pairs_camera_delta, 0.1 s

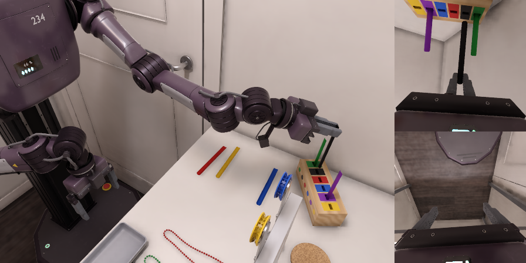R -276 194 801, 15 79 60, 50 -58 64, 110. L 327 -5 674, 94 25 22, 0 -66 75, 12. Camera 663, -1 -75 -66

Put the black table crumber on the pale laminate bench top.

R: position x=+0 y=+0 z=+0 | L: position x=-10 y=+1 z=+1 rotation rx=-1.0 ry=-1.7 rz=+1.2 grip=-12
